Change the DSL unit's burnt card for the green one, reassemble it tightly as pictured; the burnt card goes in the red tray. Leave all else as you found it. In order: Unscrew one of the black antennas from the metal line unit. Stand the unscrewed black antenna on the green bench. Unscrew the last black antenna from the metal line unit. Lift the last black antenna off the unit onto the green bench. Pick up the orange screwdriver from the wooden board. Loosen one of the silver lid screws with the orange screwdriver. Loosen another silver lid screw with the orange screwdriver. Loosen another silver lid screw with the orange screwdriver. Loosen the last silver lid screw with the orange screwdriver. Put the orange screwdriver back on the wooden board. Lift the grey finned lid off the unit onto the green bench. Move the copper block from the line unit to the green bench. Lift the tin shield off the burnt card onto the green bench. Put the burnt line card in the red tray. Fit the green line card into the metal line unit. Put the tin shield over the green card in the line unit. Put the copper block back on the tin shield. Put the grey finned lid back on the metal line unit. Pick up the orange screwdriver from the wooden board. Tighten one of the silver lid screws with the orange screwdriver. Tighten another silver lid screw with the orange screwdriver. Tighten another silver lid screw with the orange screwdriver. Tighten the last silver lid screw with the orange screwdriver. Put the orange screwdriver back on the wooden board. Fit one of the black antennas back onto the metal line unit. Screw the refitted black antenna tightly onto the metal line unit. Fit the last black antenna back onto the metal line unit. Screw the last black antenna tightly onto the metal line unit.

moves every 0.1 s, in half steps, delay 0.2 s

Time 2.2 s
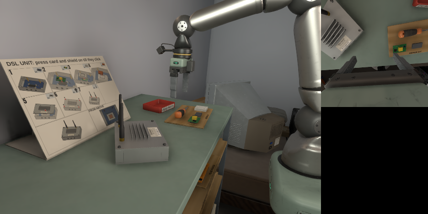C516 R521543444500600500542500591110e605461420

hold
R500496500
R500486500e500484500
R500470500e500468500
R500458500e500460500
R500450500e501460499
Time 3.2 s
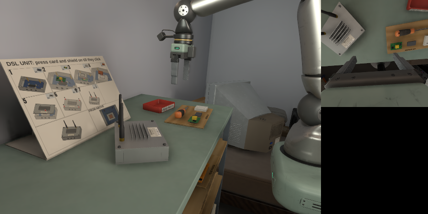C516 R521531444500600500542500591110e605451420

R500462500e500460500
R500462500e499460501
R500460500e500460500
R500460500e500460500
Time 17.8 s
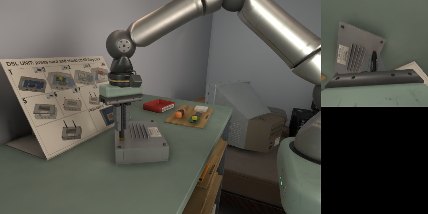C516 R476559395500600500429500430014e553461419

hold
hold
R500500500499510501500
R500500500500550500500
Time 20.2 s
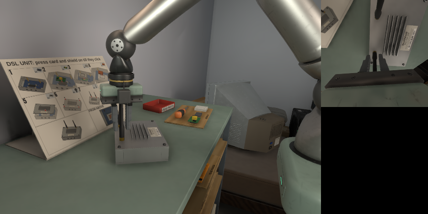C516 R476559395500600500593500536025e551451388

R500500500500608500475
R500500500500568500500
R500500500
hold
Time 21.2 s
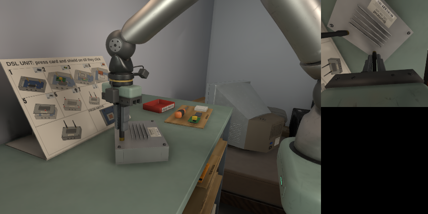C516 R476559395500600500582500443013e550451379

R500500500500384500500
R500500500500384500500
R500500500500382500500
R500500500500382500500
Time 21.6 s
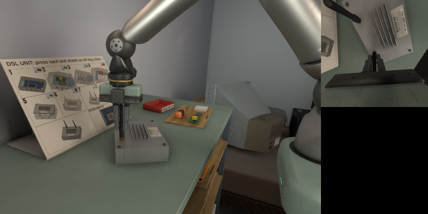C516 R476559395500600500600500499013e550451384

R500500500499384499500e504506543
R500500500499384499500
R500500500500382500500
R499500499500382500500
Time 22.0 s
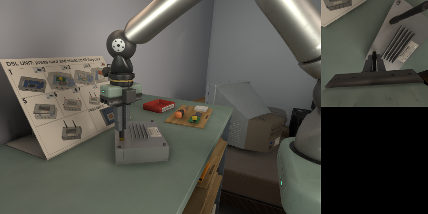C516 R476559395500600500563500577013e552451392

R499500499500382500500
R499500499500382500500
R499500499500384500500
R499500499500384500500
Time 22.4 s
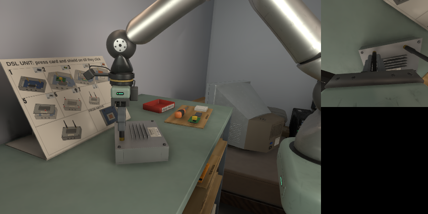C516 R476559395500600500479500598013e553453400

R499500499500382500500
R499500499500382500500e504518543
R500500500500382500500
R501500499497382500500
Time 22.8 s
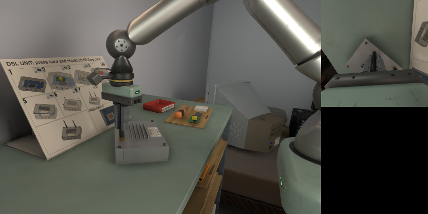C516 R476559395500600500410500544013e553455407

R501500499499384499500
R501500499500384500500
R501500499500382500500
R500500500499390499511
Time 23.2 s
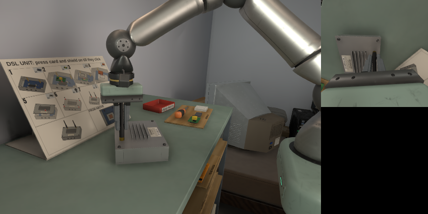C516 R476559395500600500405500468013e554460416

R500500500499434499500
R501502499500478500500
hold
R500500500500508500500
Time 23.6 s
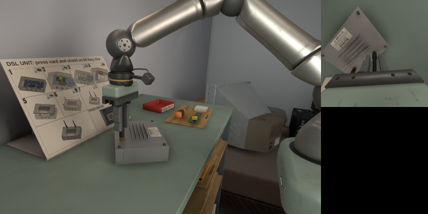C516 R476559395500600500461500408024e554464423

R499500501500550500500e499494490
R500500500500594500500
R500500500500614500500
R499498499500618500500
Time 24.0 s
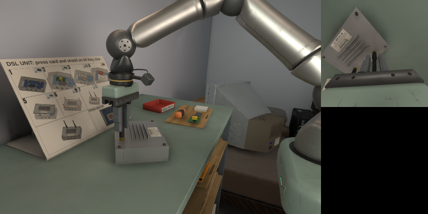C516 R476559395500600500449500414024e554463422

R500500500500618500500
R500500500500618500500
R500500500500618500500
R500500500500616500500
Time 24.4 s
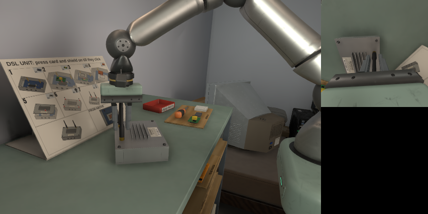C516 R476559395500600500403500475024e553458414

R501500499500616500500
R500500500500618500500e497488467
R500500500500618500500
R500500500500616500500
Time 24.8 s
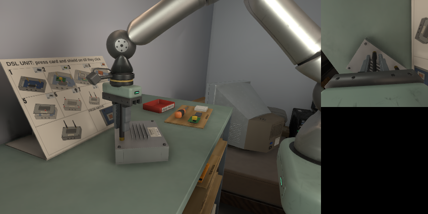C516 R476559395500600500420500560024e553454405

R500498500500616500500
R500500500500618500500
R500500500500618500500
R500500500500616500500
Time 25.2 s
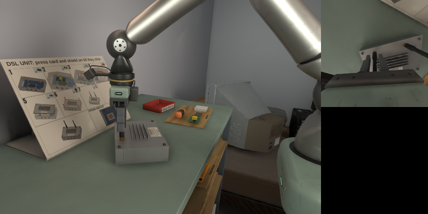C516 R476559395500600500508500600024e552452397

R500500500500616500500
R500500500500616500500
R500500500500618500500e495498474
R500500500500618500500
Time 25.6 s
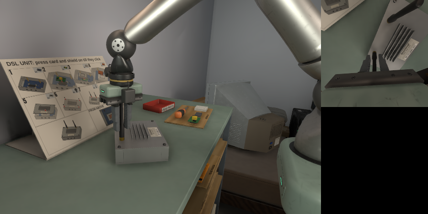C516 R476559395500600500576500565024e551451389

R500500500500618500500
R499500499500608500476
R500500500500566500500
R500500500500524500500
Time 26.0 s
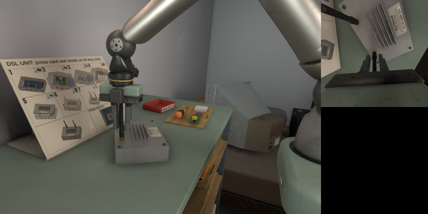C516 R476559395500600500598500481024e550451382

hold
hold
hold
R500500500500448500500
